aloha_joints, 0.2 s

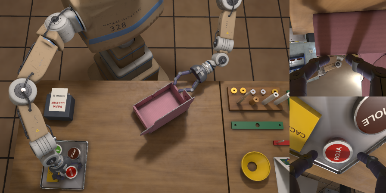R joints 103 59 -125 60 -53 16 9, 471 -582 836, 27 -1 -96, 3 100 0, 72, tips 0 -45 146, 0 44 147. L joints 71 36 -107 77 3 47 -29, 427 49 882, -5 -98 -20, 100 -5 1, 27, tips 0 22 145, 0 -22 146. Torso joints 457. Base. Camera 697 -339 2103, -25 18 -95, 57 82 0
[1.242, 0.621, -1.863, 1.340, 0.053, 0.813, -0.504, 0.22, 0.000, 0.022, 0.145, 0.000, -0.022, 0.146, 1.797, 1.038, -2.189, 1.053, -0.928, 0.272, 0.152, 0.57, 0.000, -0.045, 0.146, 0.000, 0.044, 0.147, 0.457, 0.000, 0.000, 0.000]

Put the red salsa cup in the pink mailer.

[1.240, 0.619, -1.868, 1.337, 0.049, 0.803, -0.506, 0.21, 0.000, 0.022, 0.145, 0.000, -0.021, 0.146, 1.762, 1.036, -2.181, 1.048, -0.899, 0.266, 0.159, 0.57, 0.000, -0.045, 0.146, 0.000, 0.044, 0.147, 0.457, 0.000, 0.000, 0.000]
